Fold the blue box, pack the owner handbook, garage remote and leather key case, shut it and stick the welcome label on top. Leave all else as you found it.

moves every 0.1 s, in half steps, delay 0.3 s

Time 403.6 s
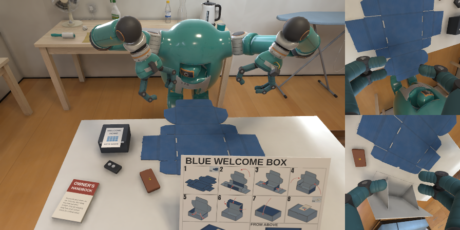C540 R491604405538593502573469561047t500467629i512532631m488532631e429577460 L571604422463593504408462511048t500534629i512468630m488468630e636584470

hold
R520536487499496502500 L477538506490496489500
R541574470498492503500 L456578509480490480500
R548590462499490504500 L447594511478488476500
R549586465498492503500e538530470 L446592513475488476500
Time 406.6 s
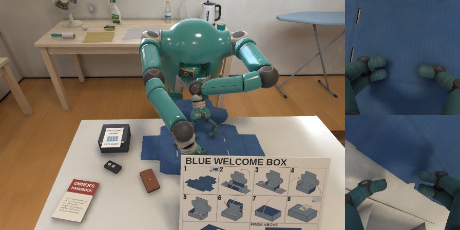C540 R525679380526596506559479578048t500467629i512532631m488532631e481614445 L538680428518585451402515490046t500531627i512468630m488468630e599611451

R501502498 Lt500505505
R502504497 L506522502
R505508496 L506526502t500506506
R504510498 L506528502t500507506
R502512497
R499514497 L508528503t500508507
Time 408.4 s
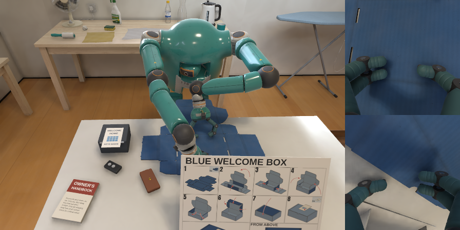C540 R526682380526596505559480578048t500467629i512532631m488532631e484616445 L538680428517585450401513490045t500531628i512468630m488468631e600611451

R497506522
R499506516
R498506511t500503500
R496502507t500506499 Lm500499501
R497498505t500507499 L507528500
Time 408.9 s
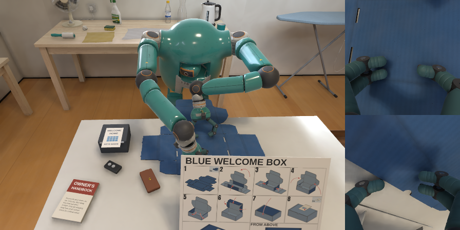C540 R526682384526596504558481579052t500462630i512532631m488532631e473615444 L538680428517585450401513490045t500531628i512468630m488468631e600611451

R498492506t500508498
R498486506t500509498
R497482508t500510499
R499480509t500511499
R500488507t500512498 Lt500510506
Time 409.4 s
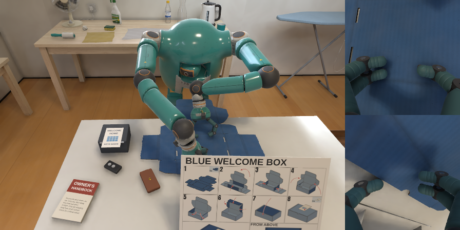C540 R526680384526596505558480579054t500461632i512532631m488532631e471614444 L538680428516585450401513491045t500531628i512468630m488468631e600611451

Lm500498500
Rt500513497
Lm500498501
R502498508t500513497
R502484518t500513497
R502470530t500514496
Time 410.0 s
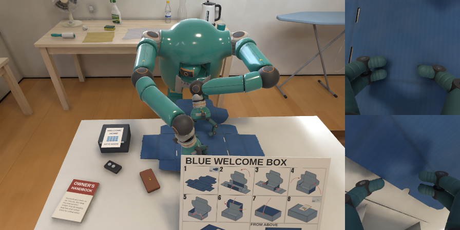C540 R525677385526596505558480579052t500463633i512532631m488532631e469612444 L538680428516585450401513491046t500531627i512468630m488468630e600611451

R503470540506502499500 Lt500510507m500499501
R503480550507506497500t500516496e453482503
R506496554512516493500t500516496
R506512554519524489500t500516496
R509522549521528485500
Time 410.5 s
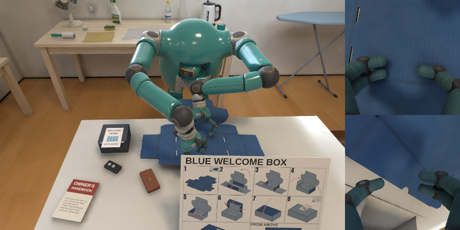C540 R525669389527596503559481578052t500462634i512532631m488532631e463609444 L537680429516585450401513491046t500531627i512468630m488468630e600611451

R513526542520528484500t500509501
R510524533520528484500t500501505 L507528497
R505508522515530484500t500497504
R502502523515530484500t500495503
R501506524514528485500t500494502e457506515 Lm500500501
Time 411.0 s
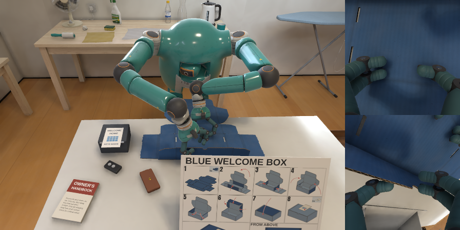C540 R526668399537593505572467561037t500478628i512532631m488532631e450608446 L538680429516585450401513491046t500531628i512468630m488468631e600611451

R499514528514528485500t500494502e457506515
R498518529513526487500t500494501
R497516519507516493500t500494501
R497510508504506498500t500494500
R499506502503502499500t500495500 Lt500510507
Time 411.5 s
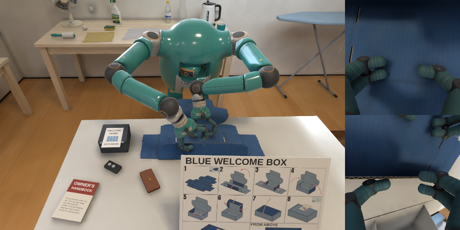C540 R527669406551586504580451536043t500472631i512532631m488532631e440610449 L538680429516585450401513491046t500531628i512468630m488468631e600611451

Rt500495500
R494504494t500494504i500505506m500505506
R486486470t500489513i500511514m500511514
R474464445t500482516
R457450441t500487511
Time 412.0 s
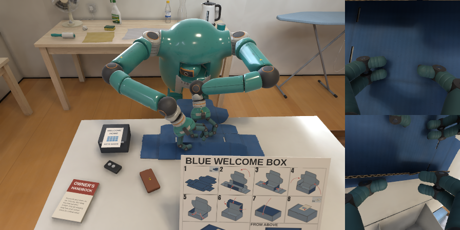C540 R527669408553585502580449531048t500467631i512532631m488532631e437611450 L538680429516585450401514491046t500531628i512468630m488468631e600611451

R440448456501500498500t500495504
R424462491504502493500t500501500i500500501m500500501e449484524
R414482525508504488500t500505498e422492540
R407496544510504485500t500506497e406500556
R410502551511504483500t500505497
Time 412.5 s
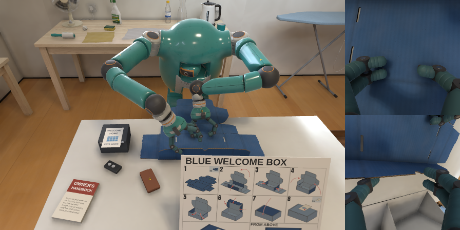C540 R517659398553585503580449531076t500450647i512543645m488543645e436608450 L538680429516585450401514491046t500531628i512468630m488468631e600611451

R412502558513502484500
R416502560511502486500t500500499 L508524495t500510507
R429506568511498486500t500498500 L513504494505500496500
R446508579513494484500e445488567 L518484490509502504500t500510507m500499500
R467512591513490487500e456484560 L510478470518506516500
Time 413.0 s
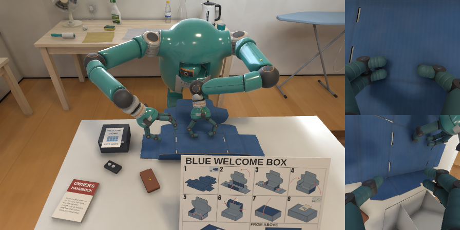C540 R492656412565575508572435523068t500458644i512543645m488543645e413608466 L538679429516585450401513491046t500531628i512468630m488468631e600611451

R486512598512488489500e466486552 L495480456527510527500t500500499m500500499
R497512600512486489500e473484545 L488484449530510534500t500494496
R499518600514486490500 L487492451531512537500t500493496
R499516600514486490500 L488490449530512538500t500495497
R500516603512484489500 L486490448530512538500
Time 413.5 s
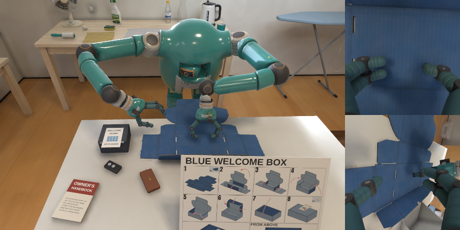C540 R482658436573565520562424520070t500456644i512543645m488543645e399604484 L538675422500594465400499498054t500539634i512468630m488468631e610608453

R501518601512484489500 L486494448530512538500
R502524597513486492500 L487500451528512537500
R504544579510490492500 L492518468519508526500
R505566555506494494500 L498532489507504512500
R508580536504496498500e502538487 L499526497
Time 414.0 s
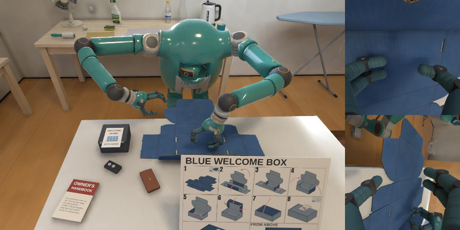C540 R482661462575555535552417518070t500456644i512543645m488543645e394601494 L534673411468594492405468503048t500533630i512468630m488468630e616614456

R507578522 L500510500500500500500
R505550508 L500506500
Li500500501
Lm500500501
hold
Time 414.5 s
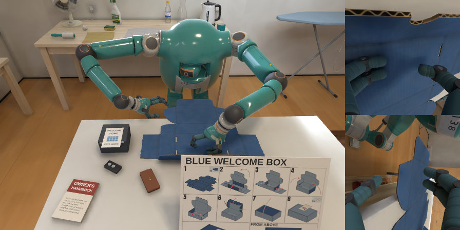C540 R484677477576550542547414517070t500456644i512543645m488543645e394608494 L533677407457590502410457503048t500533630i512468630m488468630e613620456

hold
L499512502i500499501
L499518502
L499522502
L499528502
L499532502
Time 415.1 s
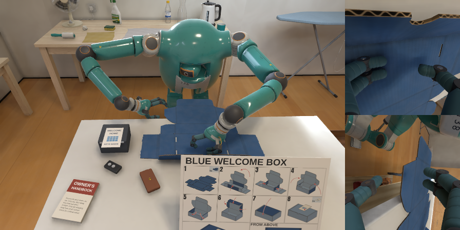C540 R484680477576550542548414517070t500456644i512543645m488543645e394609494 L533677407457590502410457503047t500533630i512468631m488468631e613620455

L499532502
L499532502
hold
Li500497502m500498502
hold
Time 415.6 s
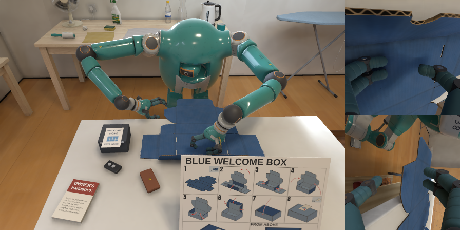C540 R484680477576550542548414517070t500456644i512543645m488543645e394609494 L533678407459591501409459503046t500533630i512470630m488469630e612620455

R506500499
R527500506 L499534502i500496502m500497502
R552498512500502500500
R561496516501506498500
R558490514504508498500 Lm500497503
R535474501514516497500 L499536502i500495503
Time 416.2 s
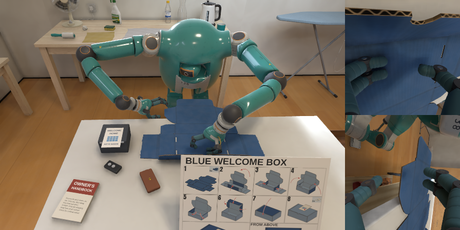C540 R487680478576550542548414517070t500456644i512543645m488543645e394610493 L533678406460591501409460503046t500533630i512470630m488469630e612619455

R512460489525522495500
R500454481529526492500 Lm500496503
R499454480530528491500 Li500494503
R500456478530528494500
R500460474531530496500
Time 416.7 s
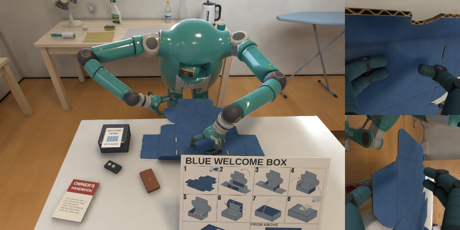C540 R498674480581545538547412503070t500456644i512543645m488543645e395612492 L533678406460592501408460503046t500533630i512470630m488469630e612619455

R499462473530528498500t500501501
R499464473529526500500 Li500493503m500495504
R500466467529526502500
R502466463530526505500
R503466459531526508500t500503500 L499536502
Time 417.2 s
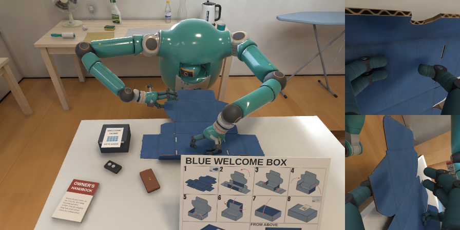C540 R498662474591532525539414467071t500455644i512543645m488543645e392607497 L533678406460592501408460503046t500533630i512469630m488469630e612619455

R502468453532524509500e498496503 Li500493503
R504470450534522510500t500504499e501502496 Lm500495504
R503472447534522510500e502504489
R502476446534522510500t500505499e504510486 Li500493503
R501480443534520510500e506518483 Lm500495504e507528507
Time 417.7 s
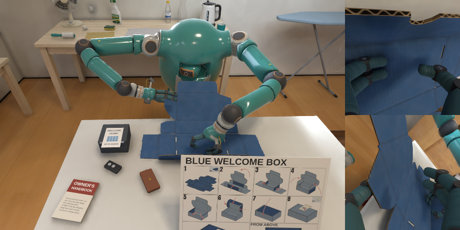C540 R499653466594533513533428439072t500454645i512543645m488543645e391606502 L533678406460592501409460503047t500533630i512469630m488469630e612619455

R502488442535520508500t500504500e508526477 Li500492503
R504494438535520508500e514528468
R506506439536520507500e517526463
R506514435536520507500e520520458 Lm500494504
R508530436534520503500
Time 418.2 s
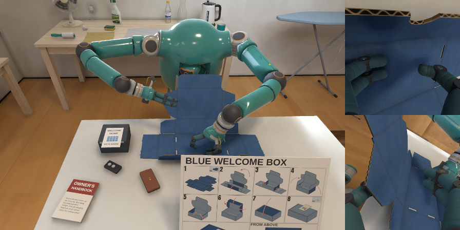C540 R499646451592540505523458412070t500456644i512543645m488543645e392609498 L533677406460591501409460503047t500533630i512469631m488469631e612620455

R509544439533522500500 Li500492503
R508562448528522497500t500504501
R506574458521518497500
R503580473516512498500
R504576483510506499500 Li500491503
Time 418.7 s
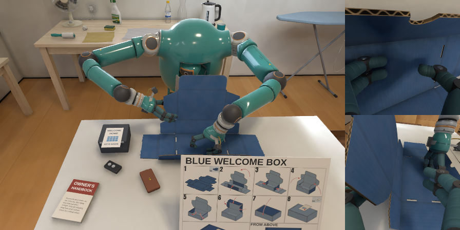C540 R501652435590542502507490401070t500456644i512543645m488543645e397617487 L533677406459591501409459503047t500533630i512469631m488468631e612620455

R510558488513490502500
R518540488519476503500e544528450
R523526486521468504500t500505499
R524520489518464505500
R526516493516462505500
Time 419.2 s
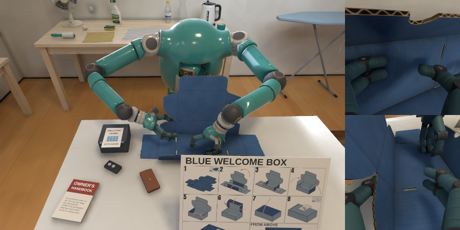C540 R502670430591541504501506400071t500455645i512543645m488543645e403630483 L533677406459591501409459503047t500533630i512468631m488468631e612620455

R528516494511464505500
R524514496506476502500
Rt500506500
R507506497500498500500
hold
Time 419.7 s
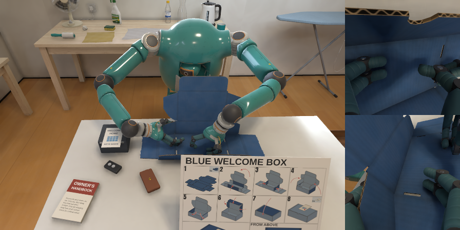C540 R507675429582541539532523408071t500455644i512543645m488543645e419636467 L533677406459591501409459503048t500533630i512468631m488468631e612620455

hold
R505510496
R505516496t500506500
R506522499
R506524499t500507500
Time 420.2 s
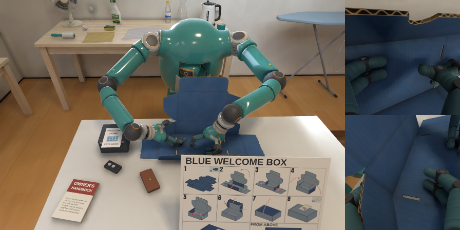C540 R508675429580541543536524410071t500455644i512543645m488543645e422636465 L533677406459591501409459503048t500533630i512468631m488468631e612620455

R504526501m500502501
R503528499m500503501
R502528501m500505502
Lm500495505
Rm500507502
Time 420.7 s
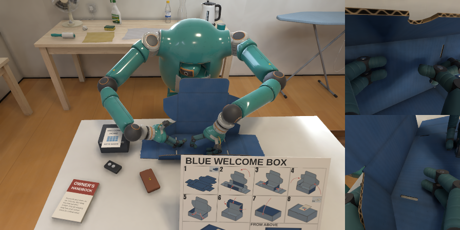C540 R509676429581541542536522409069t500456644i512543645m488540644e422637465 L533677406459591501409459503048t500533630i512468631m488468631e612620455

R503528502t500506500m500508502
hold
Rm500509502
Rm500510502 L502534501
Rm500511502 L516504501
R503530502m500512502 L537470502
Rt500505500m500513502 L559446505495508508500m500495502
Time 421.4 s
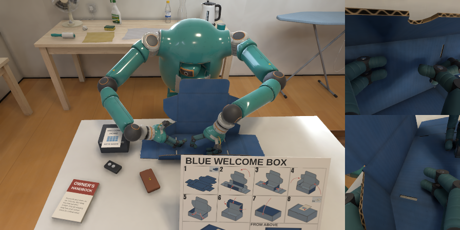C540 R509676429582541541536520409068t500456644i512543645m488539644e422637465 L533677406459591501409459503048t500533630i512468631m488468631e612620455

R501528506m500515502 L571438508488518511500i500503499m500502498
Rm500516502 L588456512480528513500i500507498m500504496
Rm500517502 L597474516473538516500i500507497m500504496
R502528504m500518502 L603486517470542516500
L604486515470542516500
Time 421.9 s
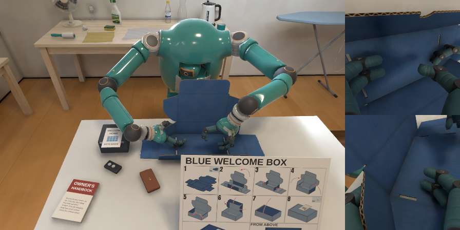C540 R509676428582540541536520409067t500457644i512543645m488538645e422637465 L546666408454589500412454514052t500533630i512462633m488465634e623616459

Rm500519502 L602486516470542516500
Rm500520501 L603486517469542515500e561494568
Rt500504500m500521501 L597494523467544517500
Rm500522501 L586506530467544517500
Rm500523501 L556532546466540516500
